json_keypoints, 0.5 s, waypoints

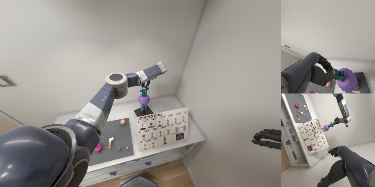R 359 -364 494, 30 -17 -94, 51 86 0, 96, tips 15 -12 123, 21 106 124, 4 106 125, -13 107 122, -28 104 102. L 691 220 372, -1 5 -100, -26 -96 -4, 10, tips 16 -31 125, 24 -55 126, 7 -57 126, -10 -43 56, -22 -42 51. Base. Camera 114 29 850, 68 27 -68, 36 -93 0
{"right": {"points": [323.9, -343.6, 607.1, 330.0, -414.0, 494.1, 388.7, -313.9, 494.5], "thumb": [14.9, -12.1, 123.1], "index": [21.1, 105.7, 124.2], "middle": [4.0, 106.3, 125.3], "ring": [-12.5, 106.7, 121.6], "little": [-28.1, 104.4, 102.2]}, "left": {"points": [692.3, 214.2, 491.6, 687.4, 205.5, 371.1, 695.2, 234.3, 372.4], "thumb": [16.2, -31.2, 124.6], "index": [24.2, -55.4, 125.8], "middle": [7.1, -56.7, 126.3], "ring": [-10.4, -43.1, 55.7], "little": [-21.9, -41.6, 50.7]}, "base": [0.0, 0.0, 0.000]}

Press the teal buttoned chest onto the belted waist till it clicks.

{"right": {"points": [323.2, -343.5, 607.0, 329.4, -413.9, 494.0, 388.1, -313.9, 494.5], "thumb": [14.9, -12.0, 123.1]}, "left": {"points": [691.5, 214.6, 494.6, 685.1, 199.6, 373.8, 696.4, 241.1, 375.7], "thumb": [15.9, -23.3, 124.3], "index": [24.4, -64.9, 125.5], "middle": [6.9, -65.8, 125.9], "ring": [-10.5, -42.3, 57.6], "little": [-21.7, -41.1, 52.7]}, "base": [-0.1, -0.1, 0.000]}
